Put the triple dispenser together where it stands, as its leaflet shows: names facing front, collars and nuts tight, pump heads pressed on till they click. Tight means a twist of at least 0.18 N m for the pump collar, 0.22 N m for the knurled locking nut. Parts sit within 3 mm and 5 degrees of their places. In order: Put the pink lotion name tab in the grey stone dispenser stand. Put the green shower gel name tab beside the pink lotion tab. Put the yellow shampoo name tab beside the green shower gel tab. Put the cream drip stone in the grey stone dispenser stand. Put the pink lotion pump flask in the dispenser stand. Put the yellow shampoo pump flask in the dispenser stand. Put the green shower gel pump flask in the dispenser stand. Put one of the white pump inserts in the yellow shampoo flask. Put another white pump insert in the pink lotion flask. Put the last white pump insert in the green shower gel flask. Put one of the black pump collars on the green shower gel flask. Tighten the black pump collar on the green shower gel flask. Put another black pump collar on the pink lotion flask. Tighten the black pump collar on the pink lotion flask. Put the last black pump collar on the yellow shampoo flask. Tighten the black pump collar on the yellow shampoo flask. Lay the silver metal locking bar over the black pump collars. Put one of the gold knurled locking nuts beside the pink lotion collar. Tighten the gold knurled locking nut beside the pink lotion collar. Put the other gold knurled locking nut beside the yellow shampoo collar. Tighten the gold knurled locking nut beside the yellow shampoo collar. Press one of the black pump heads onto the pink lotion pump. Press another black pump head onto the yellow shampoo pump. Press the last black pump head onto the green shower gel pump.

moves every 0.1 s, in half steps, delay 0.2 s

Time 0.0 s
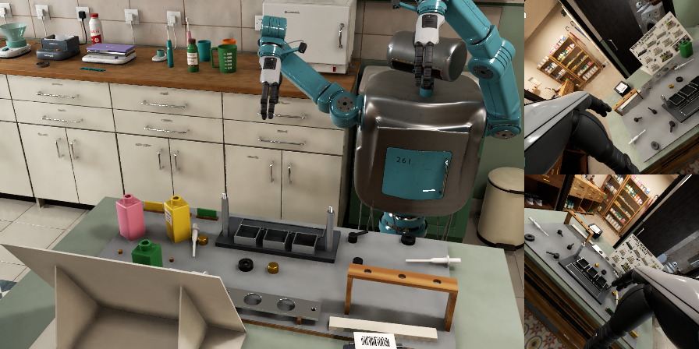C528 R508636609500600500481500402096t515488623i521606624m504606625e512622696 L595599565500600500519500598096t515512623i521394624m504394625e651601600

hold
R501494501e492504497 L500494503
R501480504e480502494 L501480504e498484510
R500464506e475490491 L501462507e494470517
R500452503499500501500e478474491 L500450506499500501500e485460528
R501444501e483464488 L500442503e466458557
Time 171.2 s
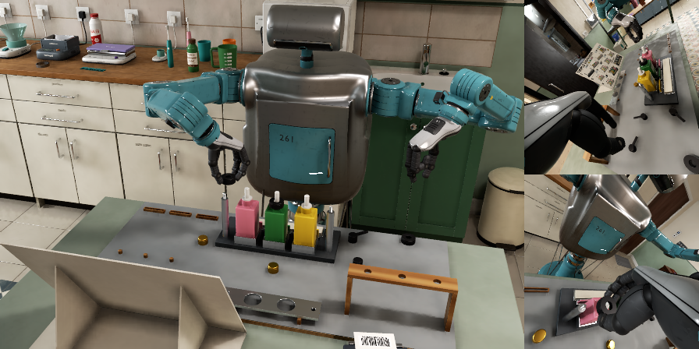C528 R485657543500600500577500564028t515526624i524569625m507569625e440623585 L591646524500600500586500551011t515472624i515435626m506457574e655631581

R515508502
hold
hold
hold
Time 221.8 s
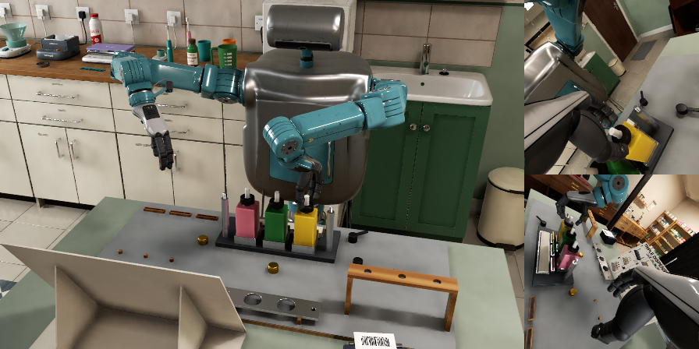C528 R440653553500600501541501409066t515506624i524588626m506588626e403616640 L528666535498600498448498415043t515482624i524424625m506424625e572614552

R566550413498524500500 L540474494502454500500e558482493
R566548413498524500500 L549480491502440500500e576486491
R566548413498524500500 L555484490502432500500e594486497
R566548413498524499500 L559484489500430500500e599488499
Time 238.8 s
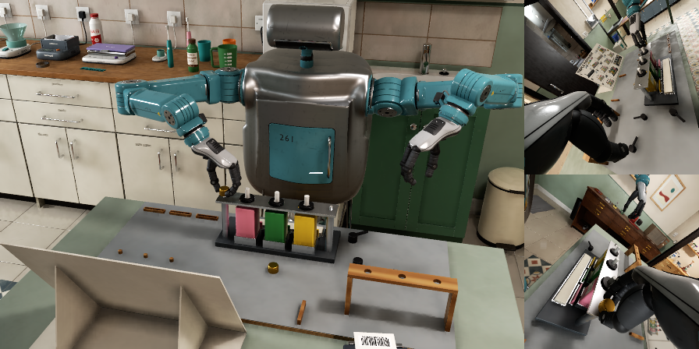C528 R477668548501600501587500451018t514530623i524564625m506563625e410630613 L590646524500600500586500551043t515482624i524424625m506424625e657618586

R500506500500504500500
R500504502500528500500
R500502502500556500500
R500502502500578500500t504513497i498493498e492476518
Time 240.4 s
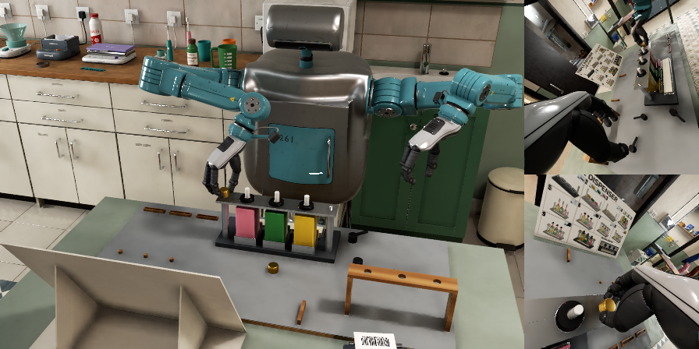C528 R478668548500600500406500466018t514531624i523564625m506564625e443601591 L590646524500600500586500551043t515482624i524424625m506424625e657619586

R501500496500616502500e554518470
R500500498500606502500e553504480
R500500500500586502500e572470498
R501498498498558500500e567464505
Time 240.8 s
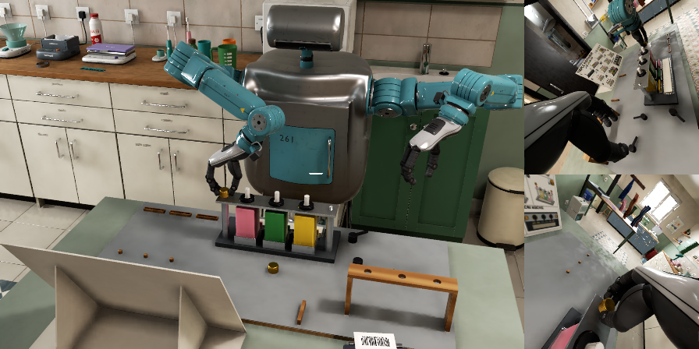C528 R478669547499600500412499548018t514531624i523564625m506564625e457600586 L590646524500600500586500551043t515482624i524424625m506424625e657619586

R501498496498528499500
hold
hold
hold
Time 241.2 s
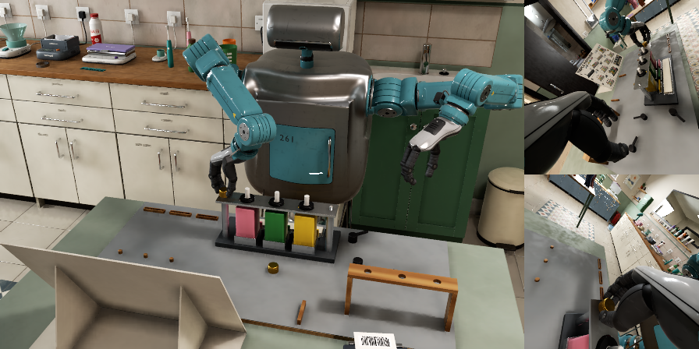C528 R478669547499600500435499576018t514531624i523564625m506564625e465595587 L590646524500600500586500551043t515482624i524424625m506424625e657619586

hold
hold
R500500498500500500500t502506499i499496499m500496499e507496502
Rt500501500i500500501m500499500
R501498498500500500500t500499500i500501500m500501500
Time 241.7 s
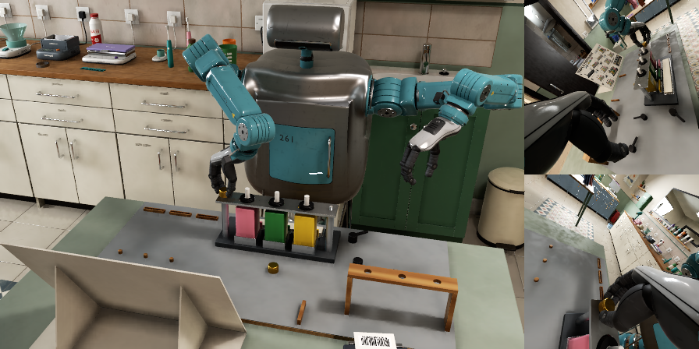C528 R478669547499600500435499576018t514531624i523564625m506564625e466595587 L590646524500600500586500551043t515482624i524424625m506424625e657619586

R501500498500496500500t500499500i500501500m500502500
R500502500500472500500t500498499i500502499m500502499e486500502
R500500500500444500500t500497500i500502500m500502500
R499500502500420500500t500496500i500504500m500503500e471482518
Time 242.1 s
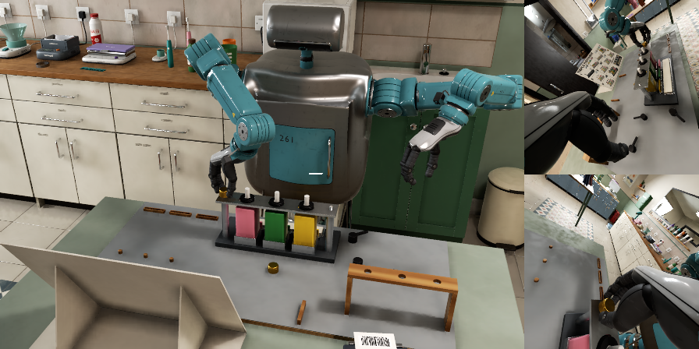C528 R478669547499600500433499574022t514529624i524566626m506566626e465595587 L590646524500600500586500551043t515482624i524424625m506424625e657619586

R501500504500402500500i500502500m500503500e456482522
R500500502500394498500t501497500e436490525
R500500502500392498500e420504525
R499500502500392500500i500501500m501500500
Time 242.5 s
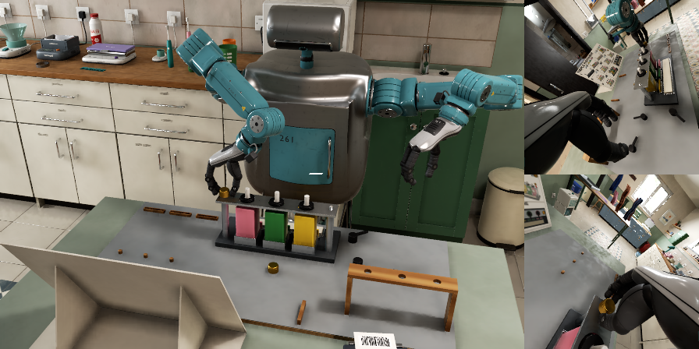C528 R478669548499600500402499520029t514526624i524569625m506570625e456591592 L590646524499600500586500551043t515482624i524424625m506424625e657619586

R498500500500392500500
R500500502500392498500
R500500502500392498500
R498500500500392498500t500499501e409526563
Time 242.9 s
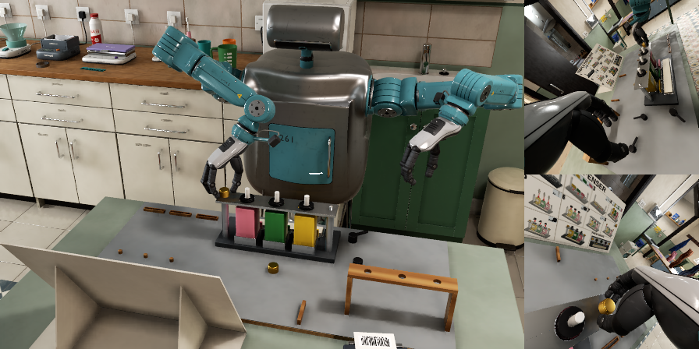C528 R478669548500600500418500442031t515524624i524570625m506570625e438593600 L590646524499600500586500551043t515482624i524424625m506424625e657619586

R498500500500394498500
R498500500500396498500e423540563
R498502499500400498500
R497500497500410498500
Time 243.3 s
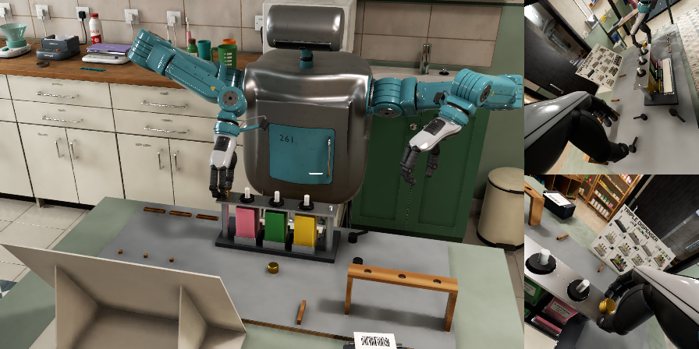C528 R478668548500600500485500401032t515523625i524570625m507570625e420599613 L590646524500600500586500551043t515482624i524424625m506424625e657619586

R497500497500418498500
R497500497500422498500e473552507
R498502499500420498500e477576489
R498502499500418500500e486590477
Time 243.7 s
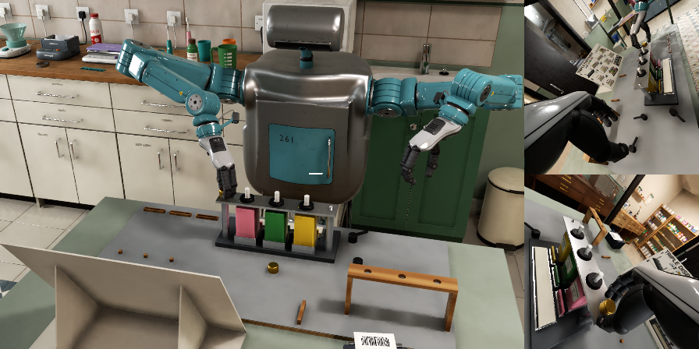C528 R477668548500600500549500413032t515523625i524570625m507570625e412609618 L590646524500600500586500551043t515482624i524424625m506424625e657619586

R498502499500412500500
R498502499500402500500
R500498498500394500500
R502500500500390500500
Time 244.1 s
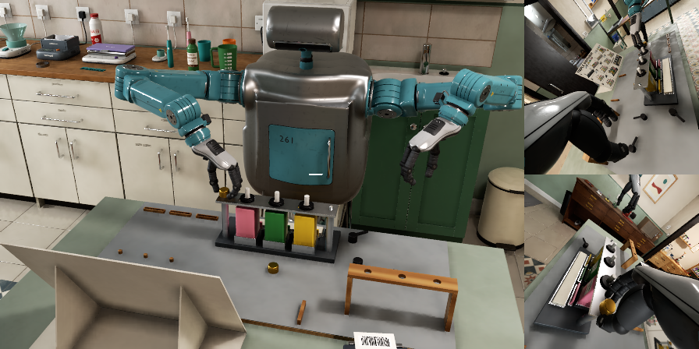C528 R477669548501600501591500459032t515523625i524570625m507570625e412624611 L590646524500600500586500551043t515482624i524424625m506424625e657620586

R501502498500390500500
R501502498500390500500e578498424
R502502500499390502500
R502500500499390502500e587490436
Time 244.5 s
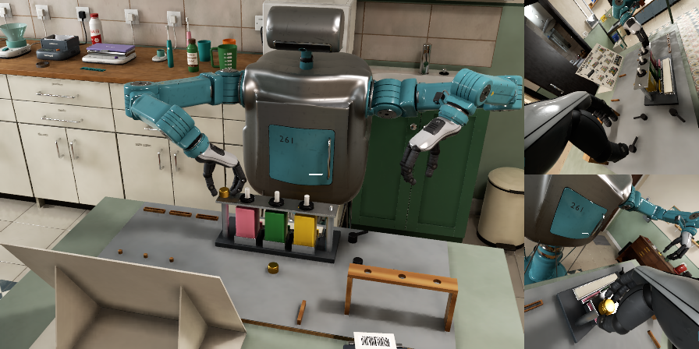C528 R477668548501600501593498538032t515523625i524570625m507570625e425628595 L590646524500600500586500551043t515482624i524424625m506424625e657619586

R501502498499390502500e586478447
R501500498499390502500e583446462
R500498500499400504500e579422478
R498498500499416504500e562432490
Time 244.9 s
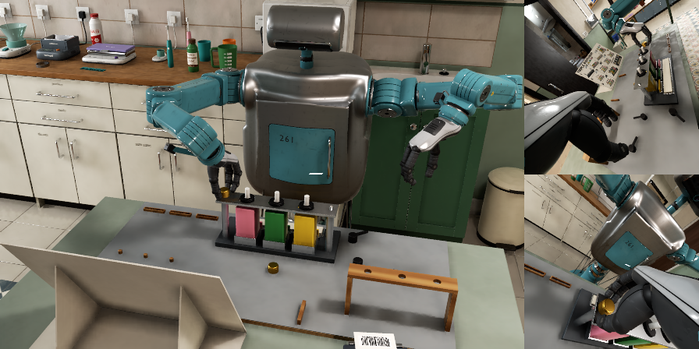C528 R478669547502600501536498593032t515523625i524570625m507570625e443622584 L590646524500600500586500551043t515482624i524424625m506424625e657619586

R498498499499442502500e536460497
R498500499499472502500
hold
hold
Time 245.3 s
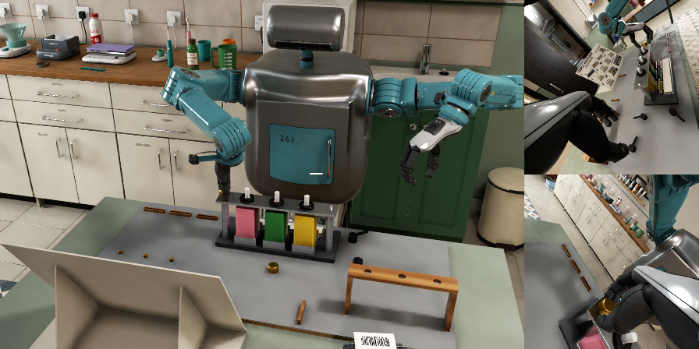C528 R478669547500600501483499599032t515523625i524570625m507570625e451613583 L590646524500600500586500551043t515482624i524424625m506424625e657619586

R500500500500500500500
Rt501506500i500495500m500495500
R500500500500502500500i500490500m500490500
Rt500506500i500493500m500495500
Rt500505500i500495500m500498500
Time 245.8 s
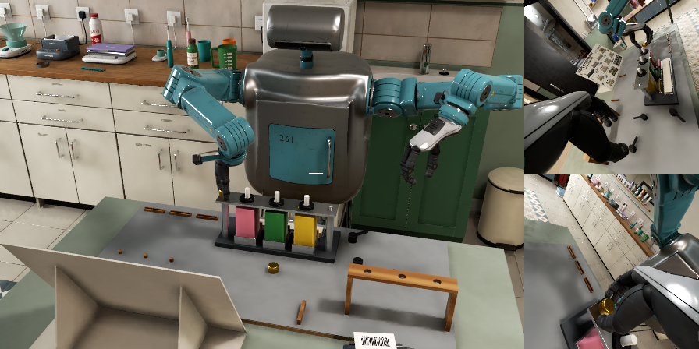C528 R477669548499600501482499598027t515526625i524568625m507567625e451613583 L590646524500600500586500551043t515482624i524424625m506424625e657619586

R500500498500514500500t500504499i500498499m500498499
R500500498500542500500t501510497i499495498m499494498e485500508
R500500500500570500500t502516494i498491497m499491496
R500500500500596500500t503517494i498490497m499490496e450498523
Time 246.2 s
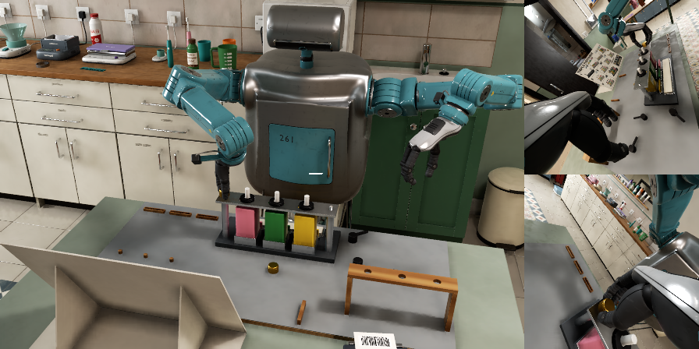C528 R477669547499600501491499600020t515529625i524564626m507564626e450613583 L590646524500600500586500551043t515482624i524424625m506424625e657619586

R500500500500612500500t503518494m500490496
R500500500500616500500t502517495e407518549
R498500500500616500500e398530559
R498500500500618500500
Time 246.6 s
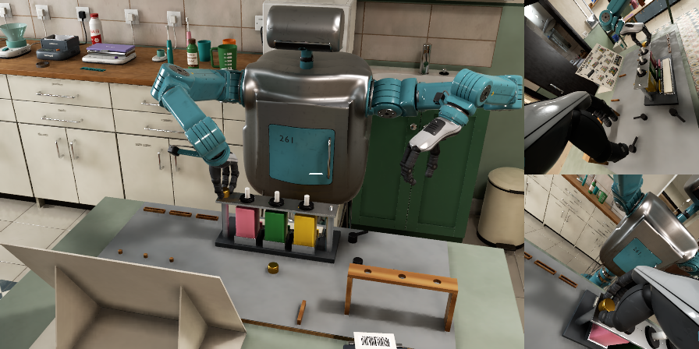C528 R477669547499600501560500580018t515530624i524563625m506563625e436614590 L590646524500600500586500551043t515482624i524424625m506424625e657619586

R500500500500618500500
R498500500500616500500
R499500502500612498500e452462580
R500500502500604498500
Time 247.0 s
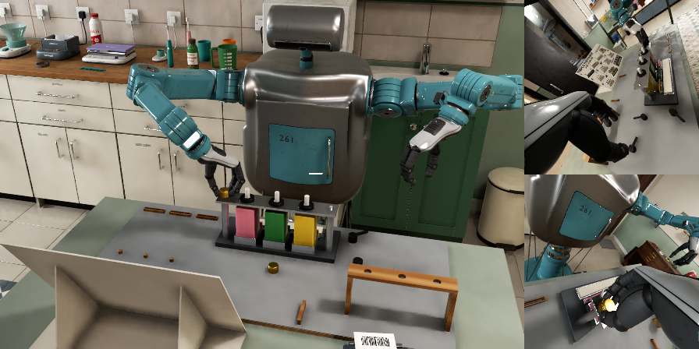C528 R477669548499600501600500506018t515530624i524563625m506562625e418615606 L590646524500600500586500551043t515482624i524424625m506424625e657619586

R500500502500594500500
R500498502500578500500e515430535
R502498501500564500500
R502500500500556500500e553412513
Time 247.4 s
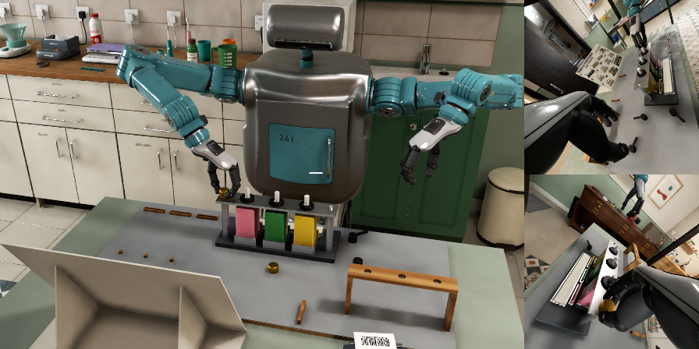C528 R477669548501600501578500437018t514530624i524562625m506562625e416602618 L590646524500600500586500551043t515482624i524424625m506424625e657619586

R502498500500554502500t505519494e567410505
R500498502500554502500e561430503
R500500502500554502500e541460498
R500500502500556502500e518490489
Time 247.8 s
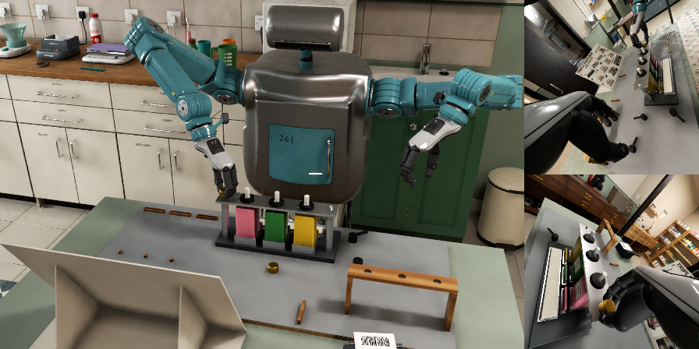C528 R477669548502600501545500411018t513530624i524562625m506562625e427586620 L590646524500600500586500551043t515482624i524424625m506424625e657619586

R502500501501556504500e502508483
R502500501501568504500e500522467
R502500501501592504500e508534444
R500500500500610502500e536532425
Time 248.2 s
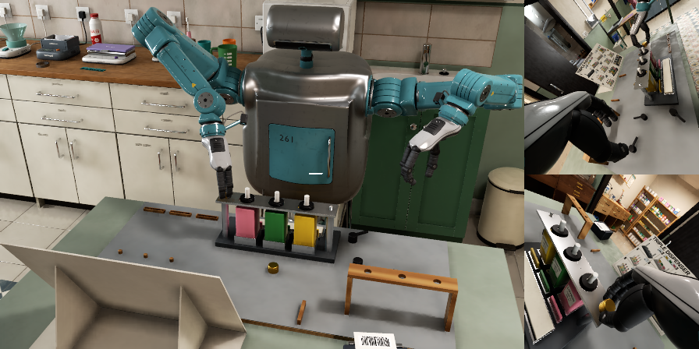C528 R477669548502600500504500400018t513530624i524562625m506563625e428587616 L590646524500600500586500551043t515482624i524424625m506424625e657619586

R502500500500618502500
R502500500501618504500
R502500500501618504500e598496438
R502498500501618504500e578518441
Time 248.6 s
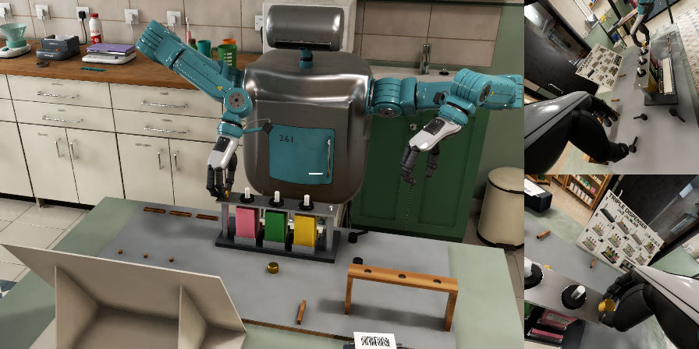C528 R477669548502600499431501428018t514530624i524563625m506563625e440590601 L590646524500600500586500551043t515482624i524424625m506424625e657619586

R502498500503618503500
R501500498503618503500
R501500498503618503500e550532462
R502500500502608501500e543524473
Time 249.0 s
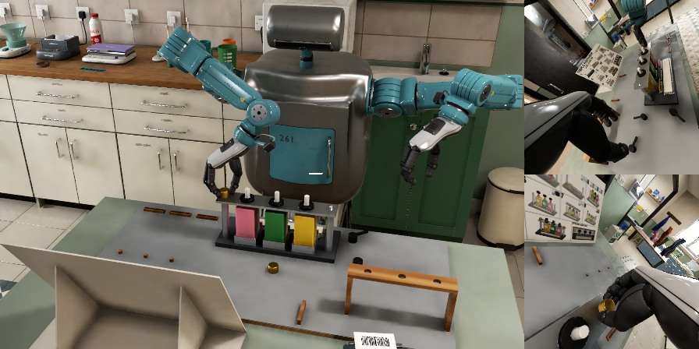C528 R477669548501600499400501507018t515530624i524563625m506563625e454595590 L590646524500600500586500551043t515482624i524424625m506424625e657619586

R500500500502588501500e557494489
R500498498500562502500e564478500
R501496498499530502500
hold
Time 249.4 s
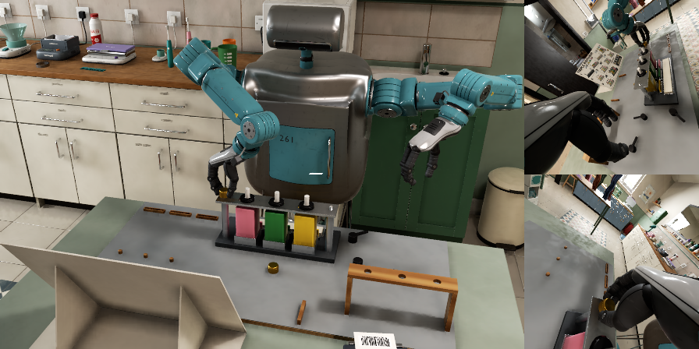C528 R477669548500600501430499572018t515530624i524563625m506562625e465595587 L590646524500600500586500551043t515482624i524424625m506424625e657619586

R500498498500500500500
hold
R500498498500500500500t502510497i499494498m500495498
Rt500501500i500499500m500499500
R500498498500500500500t500499500i500501500m500501500e508496500
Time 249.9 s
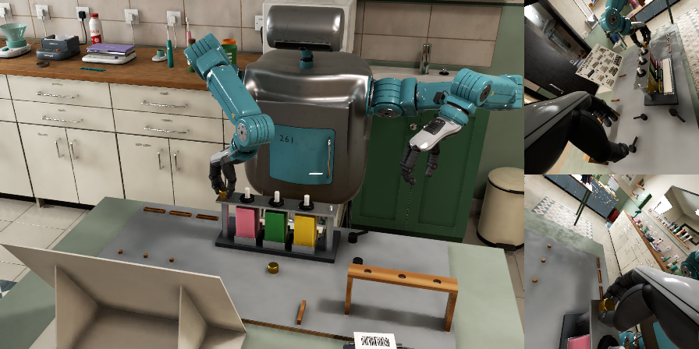C528 R477669548499600500437500577018t515530624i524563625m506563625e466595587 L590646524500600500586500551043t515482624i524424625m506424625e657619586

Rt500499500i500502500m500501500
R502498500500488500500t501498500i500502500m500502500e498500499
R500500500502462501500t500497500i500502500m500502500e478504502
R500500500500434500500t500495500i500505500m500505499e469496508
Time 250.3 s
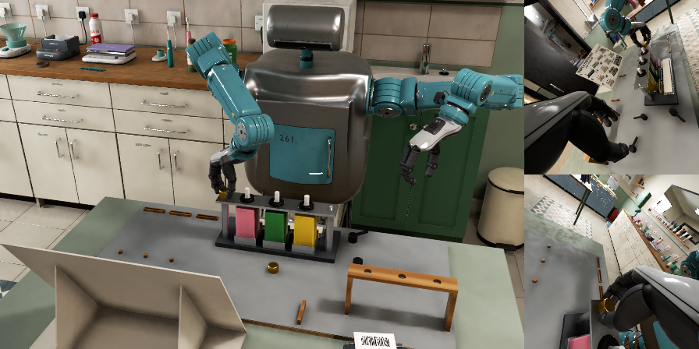C528 R478669548499600500434500576023t515528624i524566626m506566626e467594588 L590646524500600500586500551043t515482624i524424625m506424625e657619586

R500500500500410500500m500505499
R500500502500396500500i500503500m500503500e455482524
R501500504500392500500e429498522
R499500502500392498500
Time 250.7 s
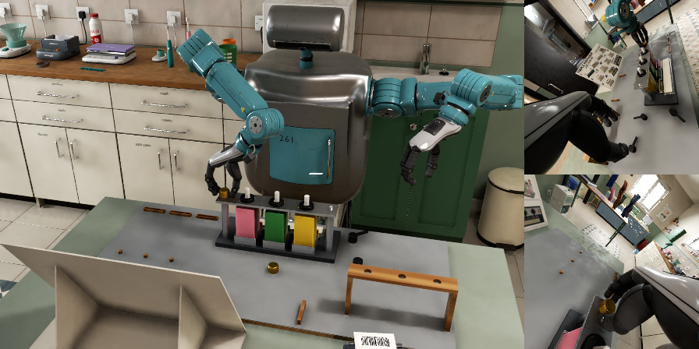C528 R478669548499600500403499523032t515524624i524570626m506571625e459592591 L590646524500600500586500551043t515482624i524424625m506424625e657619586

R498500500500394498500
R500500500500394500500
R500500500500392500500
R500500500500392498500e408512561
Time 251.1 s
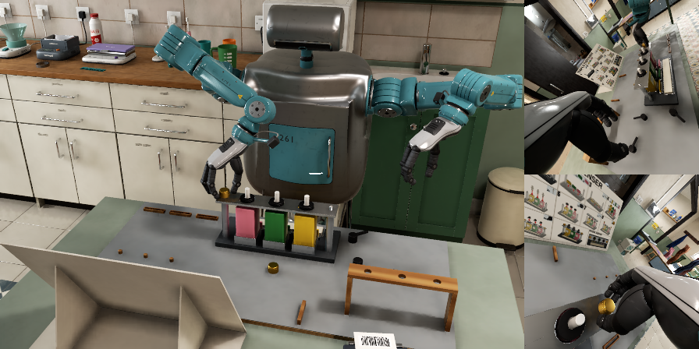C528 R478669548500600500416500446032t515524624i524571626m506571625e443591598 L590646524499600500586500551043t515482624i524424625m506424625e657619586

R499500502500392498500
R499500502500394498500e412536566
R498502499500398498500
R498500499500404498500
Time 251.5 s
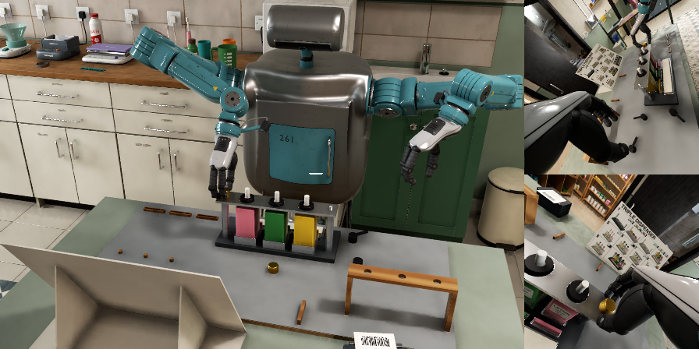C528 R478669548500600500481500402032t515524624i524571626m506571625e424596611 L590646524499600500586500551043t515482624i524424625m506424625e657619586

R498500499500412498500e459538533
R497500497500420498500
R497500495500424498500e469566502
R497500497500422498500e474586486
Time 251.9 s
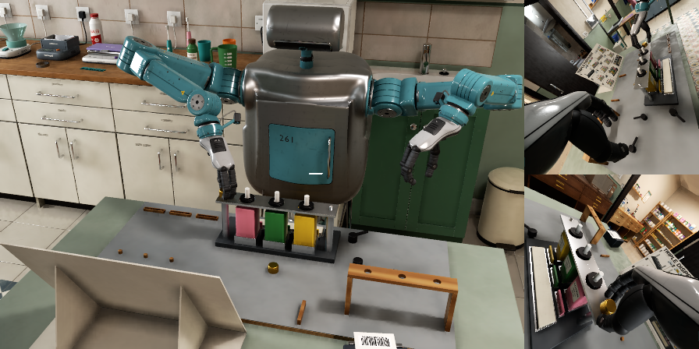C528 R477669548500600500546500411032t515524624i524571626m506571625e414605618 L590646524500600500586500551043t515482624i524424625m506424625e657619586

R496502499500420500500e487588472 Le500498500
R498502499500412500500
R500502498500402500500
R501500498500396500500
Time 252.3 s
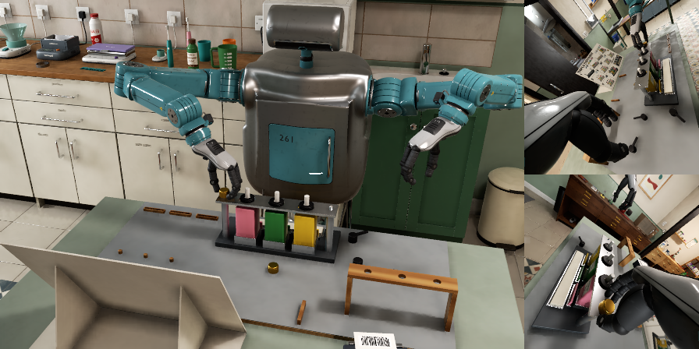C528 R477669548501600501588500453032t515524624i524571626m506571625e411622613 L590646524500600500586500551043t515482624i524424625m506424625e657619586

R502502500500392500500
R502502500500390500500e566514421
R501500498498390500500e577498422
R501500498499390502500e585488429
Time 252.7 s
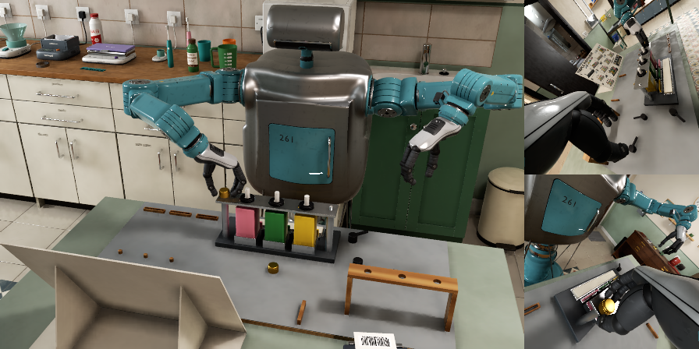C528 R477669548501600502595499530032t515524624i524571626m506571625e421627598 L590646524500600500586500551043t515482624i524424625m506424625e657619586

R502500500499390502500
R502500500499392502500e584478450
R500500498499392504500e584444464
R500498498499402504500e577428478
